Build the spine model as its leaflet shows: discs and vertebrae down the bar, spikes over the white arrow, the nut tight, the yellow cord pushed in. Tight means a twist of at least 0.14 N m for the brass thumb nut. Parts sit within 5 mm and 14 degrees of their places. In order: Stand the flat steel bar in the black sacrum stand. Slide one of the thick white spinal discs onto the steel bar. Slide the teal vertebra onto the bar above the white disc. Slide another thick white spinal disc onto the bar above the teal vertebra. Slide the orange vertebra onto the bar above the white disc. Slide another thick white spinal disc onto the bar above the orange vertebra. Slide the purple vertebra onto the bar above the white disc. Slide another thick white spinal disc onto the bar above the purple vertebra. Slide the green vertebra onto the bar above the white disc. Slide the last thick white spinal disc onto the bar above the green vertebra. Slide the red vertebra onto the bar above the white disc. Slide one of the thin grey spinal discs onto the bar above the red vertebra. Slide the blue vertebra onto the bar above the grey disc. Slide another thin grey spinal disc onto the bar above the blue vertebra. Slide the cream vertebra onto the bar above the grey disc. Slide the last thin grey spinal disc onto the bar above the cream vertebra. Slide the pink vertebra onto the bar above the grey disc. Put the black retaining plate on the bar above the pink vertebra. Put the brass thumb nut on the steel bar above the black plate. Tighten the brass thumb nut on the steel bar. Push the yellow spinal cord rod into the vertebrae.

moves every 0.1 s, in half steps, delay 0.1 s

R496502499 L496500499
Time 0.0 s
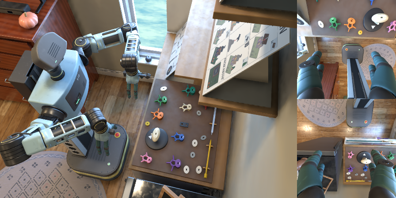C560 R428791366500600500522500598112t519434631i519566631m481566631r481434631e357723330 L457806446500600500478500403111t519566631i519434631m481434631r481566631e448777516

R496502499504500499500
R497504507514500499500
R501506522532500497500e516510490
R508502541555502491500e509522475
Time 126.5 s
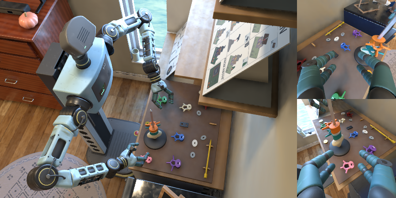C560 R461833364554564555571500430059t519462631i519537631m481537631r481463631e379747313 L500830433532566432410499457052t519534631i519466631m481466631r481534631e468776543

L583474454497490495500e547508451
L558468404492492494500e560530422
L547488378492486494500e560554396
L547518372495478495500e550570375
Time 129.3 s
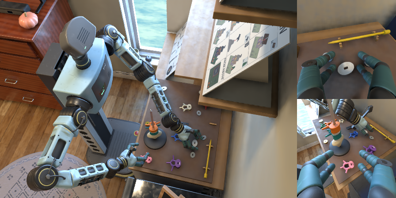C560 R461833364554564555571500430059t519462631i519537631m481537631r481463631e379747313 L537867385566566464452501412052t519534631i519466631m481466631r481534631e468805470

hold
L499502502500500500500t500489500i500511500m500511500r500490500
Lt500496499i500505499m500506499r500495499
Lt500493498i500511498m500511498r500488498
Lt500491498i500514497m500516497r500483497
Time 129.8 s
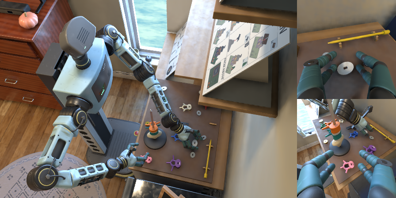C560 R461833364554564555571500430059t519462631i519537631m481537631r481463631e379747313 L537867385566565464452500412040t519528631i519472631m481470631r481531631e468805469

Lm500515497r500483497
Lt500493499i500510498m500512497
Lt500494499i500508499m500510498r500487498
Lt500504502i500493503m500493503r500505503
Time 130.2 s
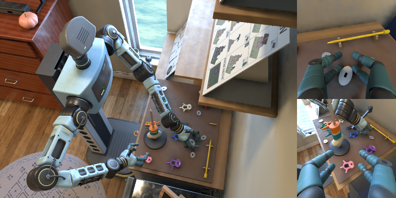C560 R461833363554564555571501430059t519462631i519537631m481537631r481463631e379747313 L537867385566566464452500412018t519519629i519484628m481484628r481518629e468805469

Lt500505502m500491503r500508503
Lr500511503
L501488502m500494501r500511502
L501468502m500495501r500511502
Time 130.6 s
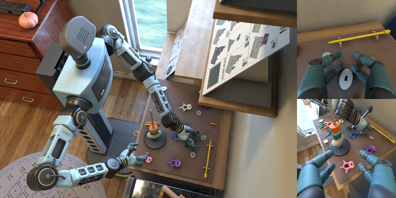C560 R461833364554564555571500430059t519462631i519537631m481537631r481463631e379747313 L537867386566566464452500412029t519523631i519478631m481479630r481519630e468805470

L497436505m500498501r500506501
L490402509500502500500r500499500e525496547
L474384521500508500500r500497499e528496569
L454382537500520500500r500496499e528496592
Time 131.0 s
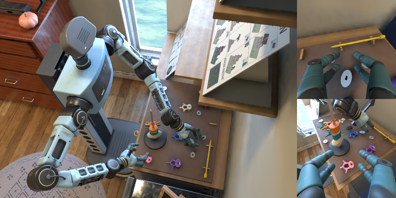C560 R461833363554564555571501430059t519462631i519537631m481537631r481463631e379747313 L536855386566566464452501413030t519523631i519477631m481476631r481527632e471805478

L437386552500528500500e524492607
L428390558500534500500e522486608
L426392558500534500500e520478602
L426392558500534500500e518472592
